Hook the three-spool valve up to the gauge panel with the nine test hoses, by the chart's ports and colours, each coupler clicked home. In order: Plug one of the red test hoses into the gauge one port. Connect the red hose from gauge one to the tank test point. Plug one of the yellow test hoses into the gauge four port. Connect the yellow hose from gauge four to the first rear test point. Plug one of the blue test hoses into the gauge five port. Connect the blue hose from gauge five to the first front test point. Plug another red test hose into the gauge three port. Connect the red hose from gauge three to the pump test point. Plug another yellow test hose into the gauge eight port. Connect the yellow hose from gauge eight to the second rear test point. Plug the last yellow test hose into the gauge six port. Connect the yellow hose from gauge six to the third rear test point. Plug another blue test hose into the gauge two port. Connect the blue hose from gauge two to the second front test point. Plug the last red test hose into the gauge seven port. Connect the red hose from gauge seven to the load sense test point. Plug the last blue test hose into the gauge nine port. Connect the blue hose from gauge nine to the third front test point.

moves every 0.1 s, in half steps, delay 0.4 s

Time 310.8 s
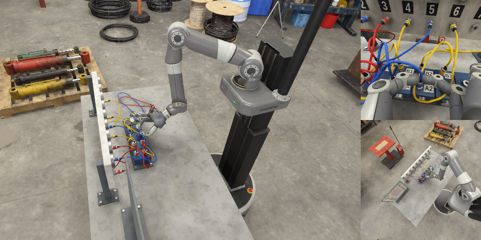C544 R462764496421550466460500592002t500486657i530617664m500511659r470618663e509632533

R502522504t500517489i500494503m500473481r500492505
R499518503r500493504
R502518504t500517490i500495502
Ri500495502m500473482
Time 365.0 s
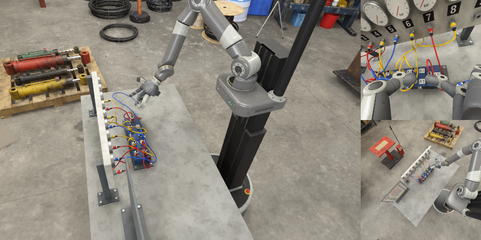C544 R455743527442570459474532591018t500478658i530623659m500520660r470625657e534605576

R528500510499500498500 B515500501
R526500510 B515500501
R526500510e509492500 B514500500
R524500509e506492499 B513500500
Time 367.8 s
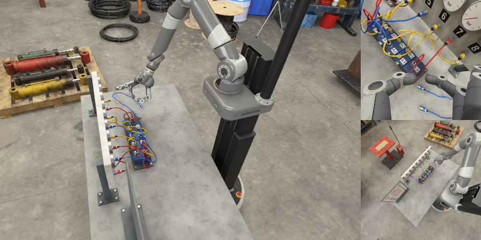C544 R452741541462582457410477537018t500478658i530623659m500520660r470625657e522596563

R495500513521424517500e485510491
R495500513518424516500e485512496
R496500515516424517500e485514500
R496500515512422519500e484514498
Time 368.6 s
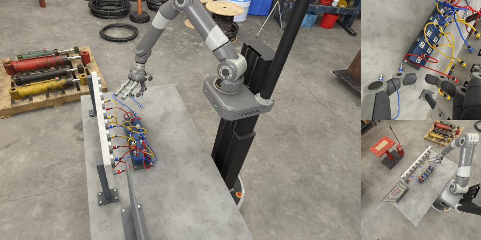C544 R451741547488590458446458427018t500478658i530623659m500520660r470625657e515599558

R496502515500422515500e472522481
R495502513497420514500e469524479
R494502511494420516500e472528486
R493502514491422515500e476528489
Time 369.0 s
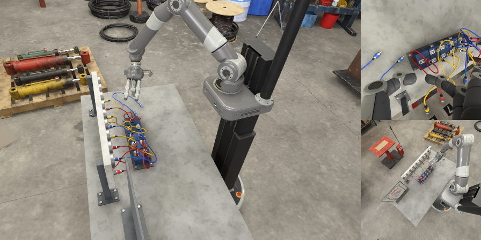C544 R450741550501591459505459409018t500478658i530623659m500520660r470625657e509603555

R497506514489422514500e474532491
R495506513487422515500e473534488
R493508509484422513500e475538493
R495510509483422512500e475540493
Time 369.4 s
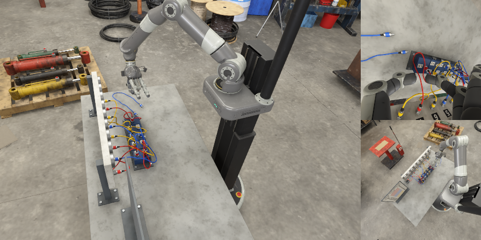C544 R449741554514591462561462431018t500478658i530623659m500520660r470625657e503608552

R498514510479422511500e477542497
R497516508476422510500e475546493
R496518506474424509500e476550495
R497526503474430509500e474554491
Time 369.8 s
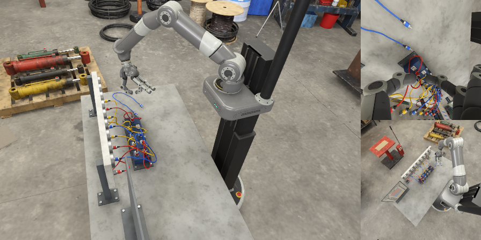C544 R448743557527590465592466483018t500478658i530623659m500520660r470625657e498616550

R498556505479446507500e474568496
R498582505485464505500e477582501
R499592503492484501500e476584491
R501586502498496501500
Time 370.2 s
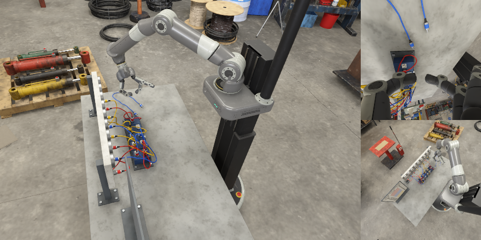C544 R448746559540586469586476545018t500478658i530623659m500520660r470625657e492626549

R500562500
R500538500
R501520502
R500510500
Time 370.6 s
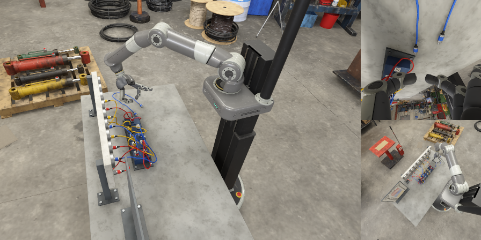C544 R447761560547583471569486571018t500478658i530623659m500520660r470625657e487643548

hold
R500502500
hold
R500500500
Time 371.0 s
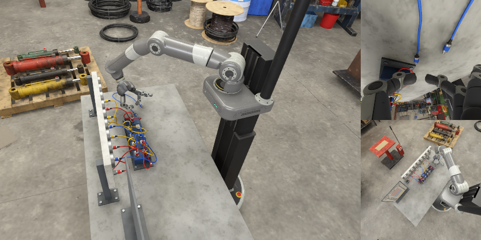C544 R448772560547584471569486571018t500478658i530623659m500520660r470625657e486652548

hold
hold
R500522500500504500500
R497544499500508500500
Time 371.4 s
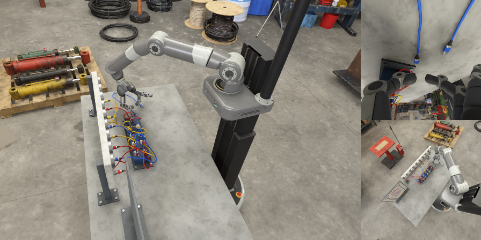C544 R447772560546584471569486571018t500478658i530623659m500520660r470625657e486652548

R498556501500510500500
R498554501501508502500
R500546500501504502500
R499534498
R499518498
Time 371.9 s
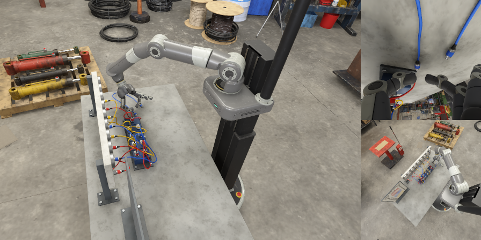C544 R447778560545584469572486568018t500478658i530623659m500520660r470625657e485657548

hold
Rt500503501m500495500
hold
Rt500503501m500495500
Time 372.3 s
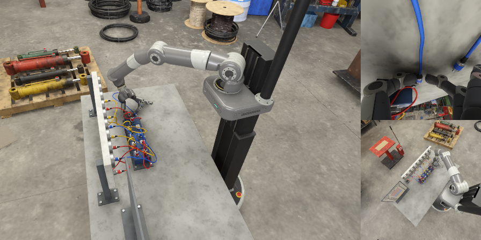C544 R447787559544584468574486566017t500479657i530623659m500520660r470625657e486666549

Rt500503501m500495500
Rt500499501m500495500
Rt500504498i500499500m500490494r500498501
Rt500511494i500497503m500480487r500495504
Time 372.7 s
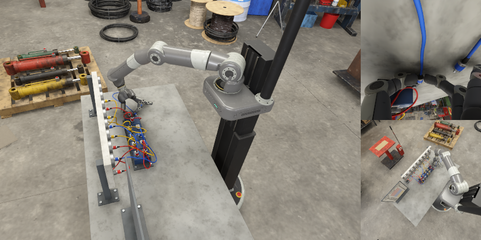C544 R446787559543584468574487566011t500482657i530623659m500516660r470625657e486666549

Rt500517489i500493506m500473479r500492507
R503500501i500493506m500473480r500492506
R504492500t500519489i500492506m500471480r500492506
R503482501i500493505r500492506
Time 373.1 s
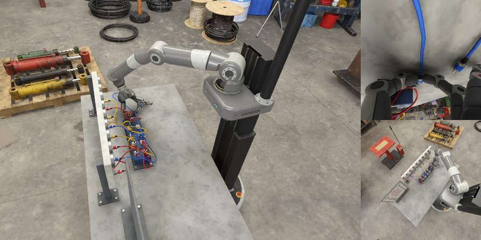C544 R446787560543584468574487566009t500482657i530621660m500513660r470623658e486666549

R500474500t500516490i500493505m500475484r500492505
R500462500t500513492i500492505m500480487r500492505
R499448498t500510494i500493505m500485491r500492505e502450504
R500440500t500509495i500497502m500486492r500492505
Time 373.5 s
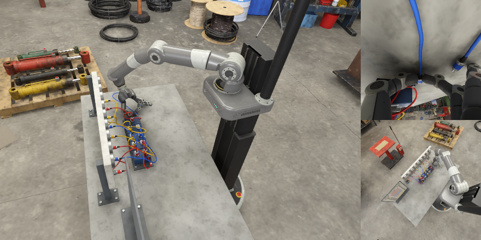C544 R447786560544584468574486566008t500482658i530613667m500513660r470614666e486665549

R502440499i500498501r500492505
R502452499i500501499r500495503
R500466500499500498500i500502499r500498501
R500480500t500510494i500499500
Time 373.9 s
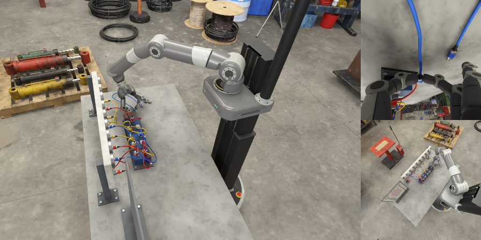C544 R447777560543584469574487566008t500482658i530605672m500513661r470605672e486657549

Ri500498501
Ri500499500
Ri500498501
hold
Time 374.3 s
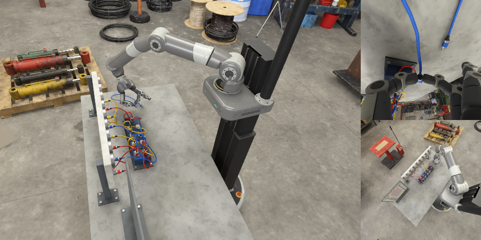C544 R447767560544584469574486566008t500482658i530606672m500513661r470599675e486647548

R500486500i500496502r500499500
R500460500
R498428501502502499500
R496400502503508501500t500511493i500497501m500485491r500498501e518420496
